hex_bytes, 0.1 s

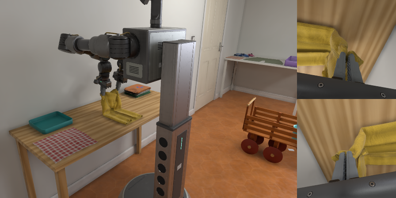R -221 520 1558, -25 96 10, 76 26 -60, 3. L -312 522 1447, -16 96 22, -75 -26 60, 6. Base. Camera 692, 1 36 93, 100 -3 0

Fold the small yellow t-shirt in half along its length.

80084A7D382D7F37FFFE07FB7B77DE7DC7F87FCEFD800800800
